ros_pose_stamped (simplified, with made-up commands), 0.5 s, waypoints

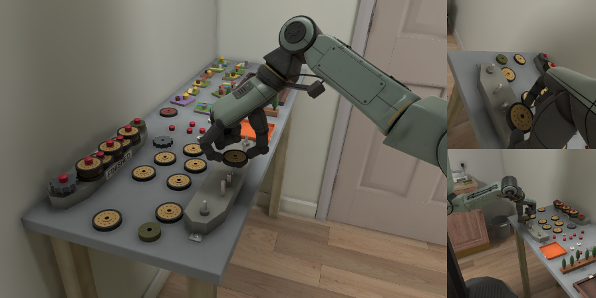R 411 36 806, 0 0 -100, 62 78 0, 29, tips 22 23 130, 22 90 131, 8 53 76, -14 51 68. Base. Camera 66 562 1198, 50 -70 -51, -80 -59 3
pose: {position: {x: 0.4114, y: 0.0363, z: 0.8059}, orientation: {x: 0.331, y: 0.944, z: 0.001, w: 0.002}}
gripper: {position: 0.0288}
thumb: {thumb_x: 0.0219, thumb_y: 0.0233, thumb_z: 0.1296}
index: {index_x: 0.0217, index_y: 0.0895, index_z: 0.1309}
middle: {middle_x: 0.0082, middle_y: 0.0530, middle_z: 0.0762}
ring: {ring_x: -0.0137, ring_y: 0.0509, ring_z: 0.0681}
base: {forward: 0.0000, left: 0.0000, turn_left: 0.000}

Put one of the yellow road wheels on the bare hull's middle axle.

pose: {position: {x: 0.4135, y: 0.0339, z: 0.8034}, orientation: {x: 0.331, y: 0.944, z: 0.000, w: 0.002}}
gripper: {position: 0.0139}
thumb: {thumb_x: 0.0223, thumb_y: 0.0282, thumb_z: 0.1288}
index: {index_x: 0.0226, index_y: 0.0843, index_z: 0.1294}
middle: {middle_x: 0.0082, middle_y: 0.0531, middle_z: 0.0762}
ring: {ring_x: -0.0137, ring_y: 0.0507, ring_z: 0.0683}
